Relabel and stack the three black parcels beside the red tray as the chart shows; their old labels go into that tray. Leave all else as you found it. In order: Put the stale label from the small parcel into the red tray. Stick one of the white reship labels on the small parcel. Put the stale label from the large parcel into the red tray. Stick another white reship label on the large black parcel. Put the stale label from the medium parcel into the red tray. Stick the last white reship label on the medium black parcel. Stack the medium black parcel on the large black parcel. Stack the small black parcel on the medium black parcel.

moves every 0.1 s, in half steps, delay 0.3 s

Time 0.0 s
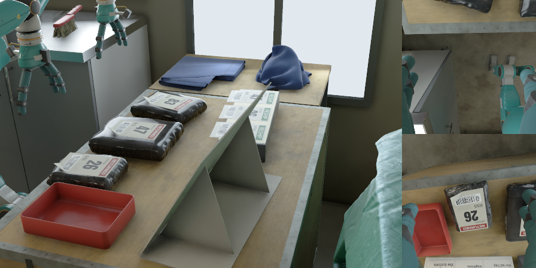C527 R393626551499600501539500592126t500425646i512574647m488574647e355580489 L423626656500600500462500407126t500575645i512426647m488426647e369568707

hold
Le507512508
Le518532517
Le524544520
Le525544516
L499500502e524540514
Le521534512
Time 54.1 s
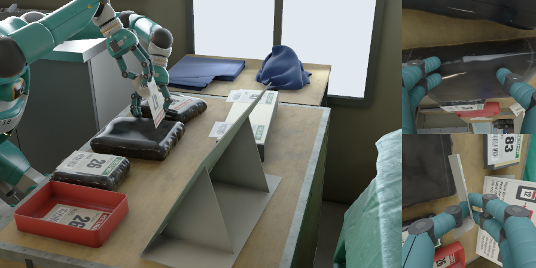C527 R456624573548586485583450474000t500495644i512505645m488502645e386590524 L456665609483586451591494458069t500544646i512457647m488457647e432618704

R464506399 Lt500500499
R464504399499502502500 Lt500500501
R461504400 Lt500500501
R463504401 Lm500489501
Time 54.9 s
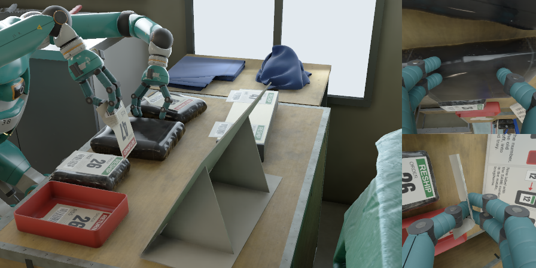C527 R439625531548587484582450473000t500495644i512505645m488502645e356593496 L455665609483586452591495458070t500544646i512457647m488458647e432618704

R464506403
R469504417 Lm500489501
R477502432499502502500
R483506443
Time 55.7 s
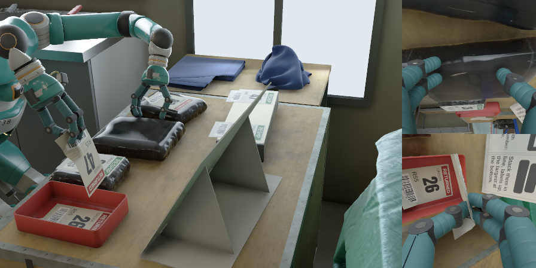C527 R425626494547587483582450471000t500495644i512505645m488502645e328593488 L455665609483586451591495458069t500544646i512457647m488457647e432618704

R521564492
R515562496501500503500
R508558497502500505500 Lm500488500
R497548501503500508500
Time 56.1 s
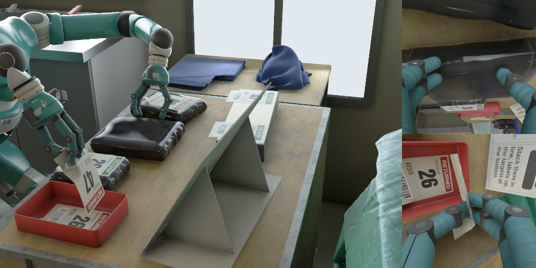C527 R425634489547587483582450471000t500495644i512505645m488502645e327595487 L455665609483586452591495458069t500544646i512457647m488457647e432618704

R491536505503500508500
R494520504502500505500 Li500499500
Lm500488501
R501502498501500503500
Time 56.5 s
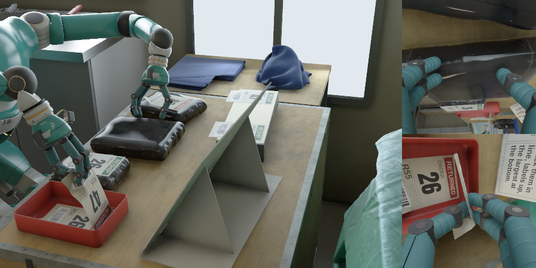C527 R427647488544589484584454471000t500495644i512505645m488502645e329598487 L456665609483586451591494458069t500544646i512457647m488457646e432618704

Lt500501500
hold
R502502501t500519489i500483491m500489495
R491508505504498506500t500507497i500494498m500496499
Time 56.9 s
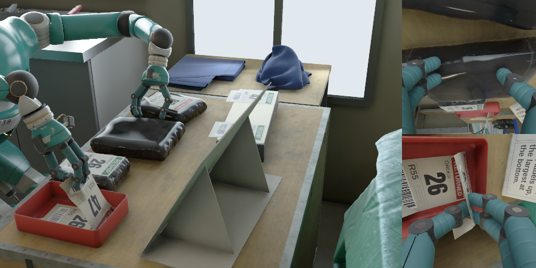C527 R426650489541590485585456470000t500495644i512505645m488502645e329598487 L456665609483586451591494458070t500544646i512457647m488457646e432618704

R478518509507498514500t500499500i500501500m500501500e499492502
R471530511508498521500t500498500i500502500m500502500
R468538511509500528500t500497499i500503499m500503499
R471548511511500532500t500496500i500504500m500504500
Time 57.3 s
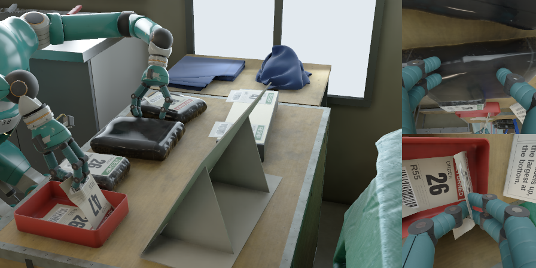C527 R426650489540590486585457470000t500495644i512505645m488502645e329598487 L456665609483586452591494458070t500544645i512457647m488457646e432618704

R476550509511500532500t500486501i500513501m500516501
R481550507511500532500t500474501i500521501m500525501
R487548505510500531500t500466499i500526501m500527501
R492544503510500531500t500460496i500528501m500528501
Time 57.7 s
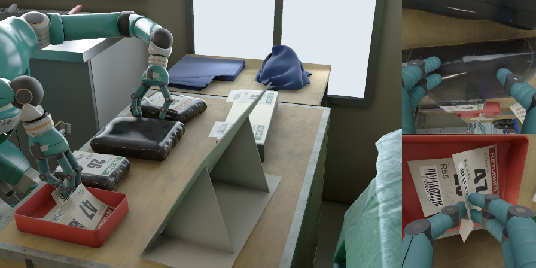C527 R418658492522597493592477469000t500491644i512508645m488506645e332599487 L456665609483586452591494458070t500544645i512457647m488457646e432618704

R495540502510500531500t500460493i500525500m500525500
R497536501510500531500t500470494 Lm500487502
R500530500511500529500t500482496
R504520500508500521500t500494500
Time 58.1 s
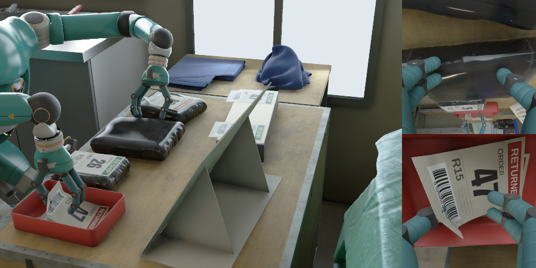C527 R414667493501600500595499468051t500462645i512531647m488531647e341603488 L456665609483586452591494458070t500544645i512457647m488457646e432618704

R508514497t500502502i500502500m500502500 Lt500501501m500487501
R508520497500500504500t500507503i500503500m500503500 Lt500501501
R508522497500500504500t500510504i500505501
R508522497t500512504i500507501m500507501 Li500501500
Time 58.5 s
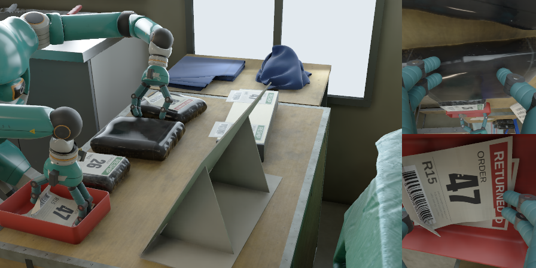C527 R413672494480598508592522469106t500426639i512549646m488550646e352607491 L455665609482586452590495458070t500544645i512457647m488458647e432618704

R506524496501498503500t500512504i500509501
Rt500511503i500512501m500511501 Lm500486500
R501522498501498503500t500510502i500513500m500512500
R498524499t500511501i500514500m500513500
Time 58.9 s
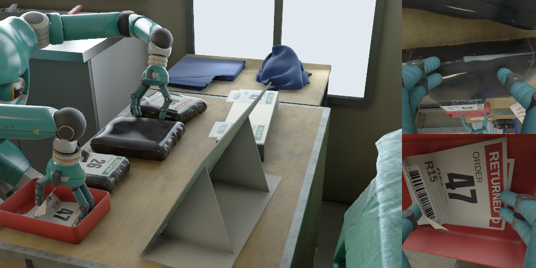C527 R414673493479598508592522468092t500436643i512545646m488546646e354608492 L455665609483586451591495458071t500545646i512457647m488458647e432618704

R498524499499500502500t500511501i500514499m500512500 Lt500499500
R498524499t500511501i500513499m500512500 Lm500485500
R498524499501500503500i500512499
R496522498501500503500t500509500
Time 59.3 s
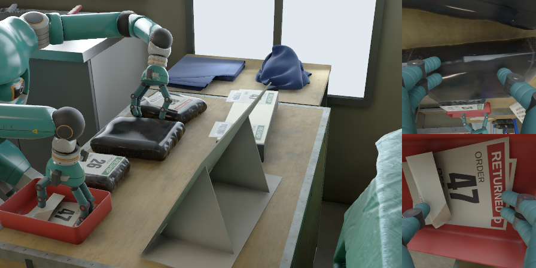C527 R414672493481598507593521468090t500442645i512548647m488549647e353608492 L455665609483586451591494458070t500545646i512457647m488458647e432618704

R496522498501500503500t500508500i500507500
R496522498t500504500i500501500m500501500
R496522498501500503500t500506500i500495501m500495501
R496520498t500514500i500486501m500487501
